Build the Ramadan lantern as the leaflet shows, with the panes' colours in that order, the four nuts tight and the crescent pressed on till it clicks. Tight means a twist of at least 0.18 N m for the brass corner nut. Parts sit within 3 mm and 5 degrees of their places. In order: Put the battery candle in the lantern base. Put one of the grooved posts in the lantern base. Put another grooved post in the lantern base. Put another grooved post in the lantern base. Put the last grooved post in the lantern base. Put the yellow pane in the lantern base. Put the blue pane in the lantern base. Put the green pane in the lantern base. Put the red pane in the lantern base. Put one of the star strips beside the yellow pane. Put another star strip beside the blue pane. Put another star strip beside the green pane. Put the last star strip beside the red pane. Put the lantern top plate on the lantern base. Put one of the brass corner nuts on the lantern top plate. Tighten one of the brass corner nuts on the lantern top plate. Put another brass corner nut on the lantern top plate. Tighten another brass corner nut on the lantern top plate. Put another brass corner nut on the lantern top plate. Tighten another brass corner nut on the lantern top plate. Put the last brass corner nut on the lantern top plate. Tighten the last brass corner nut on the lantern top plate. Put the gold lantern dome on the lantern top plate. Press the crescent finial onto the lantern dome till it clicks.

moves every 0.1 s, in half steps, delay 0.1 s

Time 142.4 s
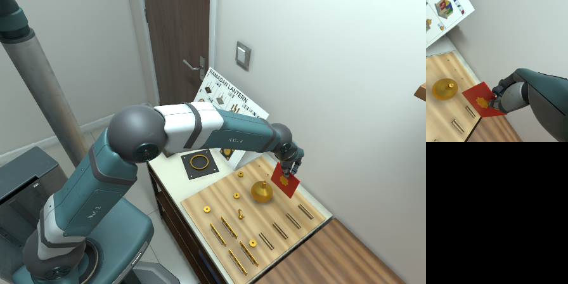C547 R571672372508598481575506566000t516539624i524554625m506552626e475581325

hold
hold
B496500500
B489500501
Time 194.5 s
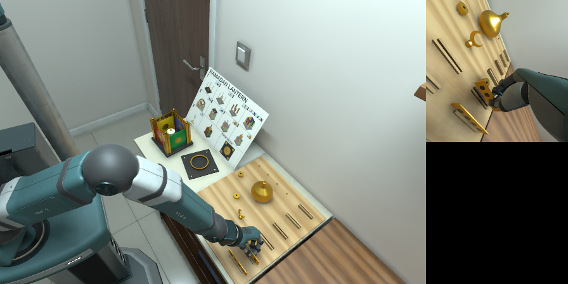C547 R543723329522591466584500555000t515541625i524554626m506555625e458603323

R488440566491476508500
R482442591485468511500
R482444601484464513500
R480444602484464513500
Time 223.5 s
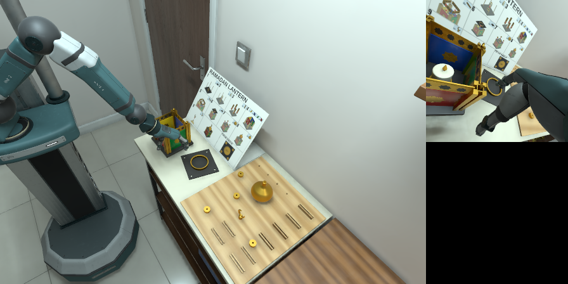C547 R467712433500600500600500509096t516490624i523599626m506604626e389586422

R498500499
hold
hold
hold
B503500502
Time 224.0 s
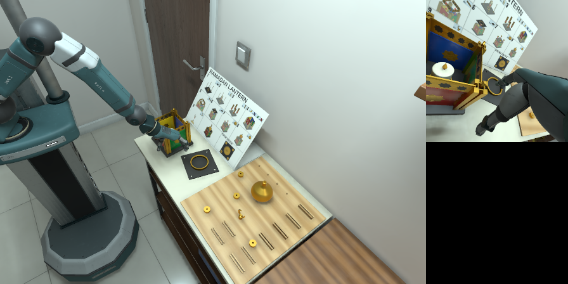C547 R467712433500600500600500509096t516490624i523599626m506604626e390587422

B512500509
B526500520
R501502498 B540501531
B551502540
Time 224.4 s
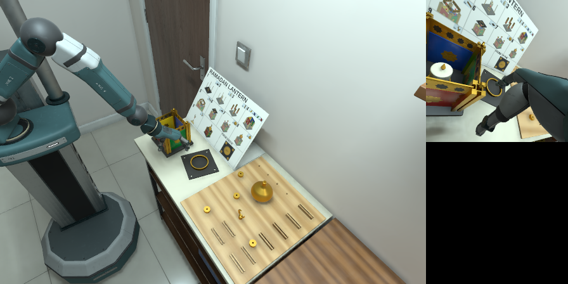C547 R469712433500600500599500511096t516490624i523599626m506604626e392587420

R502500501 B559503546
B565503549
B566503549
B565503549
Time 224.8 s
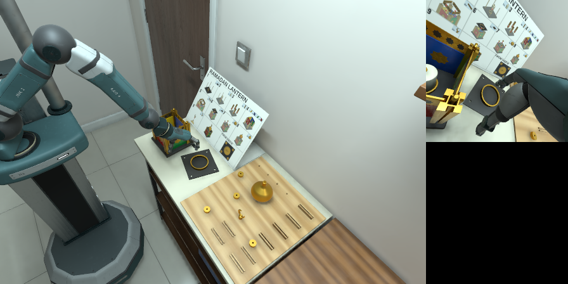C547 R480712432500600500597500524096t516490624i523599626m506604626e406587410

R499500502 B560503546
B552502539
B542501530
B529501522
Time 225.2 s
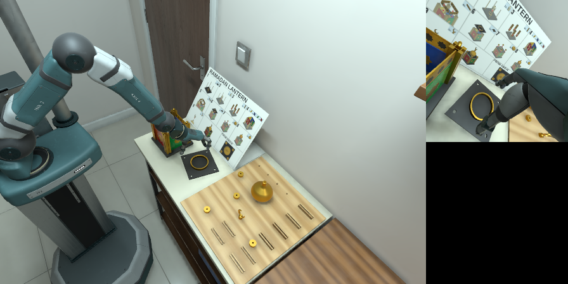C547 R493712432500600500593500536096t516490624i523599626m506604626e421587400

B515501512
R497498500
hold
hold
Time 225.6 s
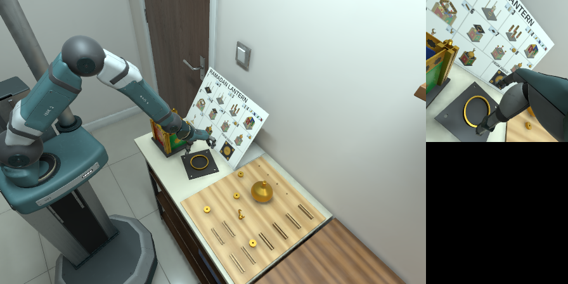C547 R496712433500600500592500540096t516490624i523599626m506604626e426587398

hold
hold
R500500500
hold
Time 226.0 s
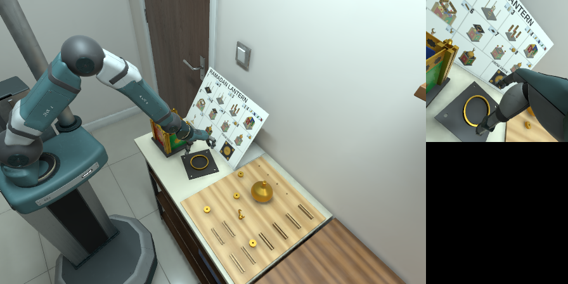C547 R496712433500600500592500540096t516490624i523599626m506604626e426587398

hold
R498518499 B500500500
R500538497
R501560496
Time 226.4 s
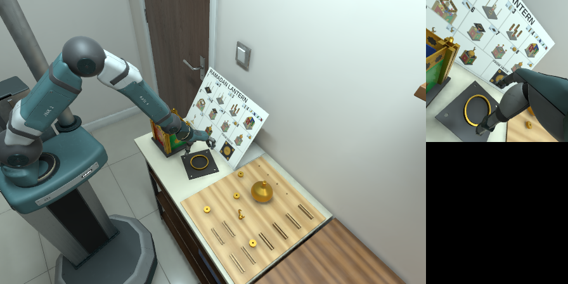C547 R496715432500600500592500540096t516490624i523599626m506604626e427587398

R501568496
R500564497
R498554499
R498542499
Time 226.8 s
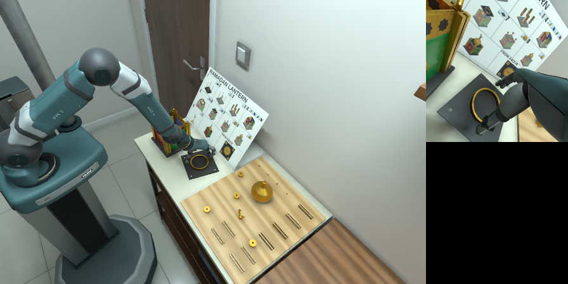C547 R496728432500600500592500540096t516490624i523599626m506604626e433596400

R500530500
R500516500
hold
R498500499500500500500
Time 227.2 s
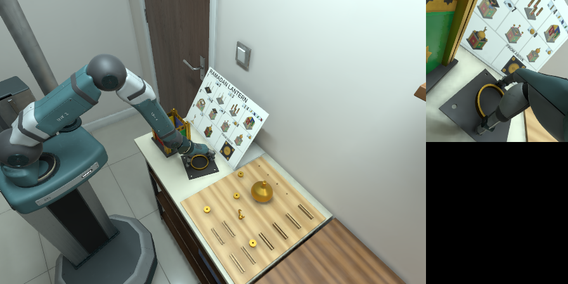C547 R496733432500600500592500540096t516490624i523599626m506604625e436601402

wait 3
Rt499507501i501500499m500495500
hold
Rt500506500i500501499m500495500
Rt500504500m500495500
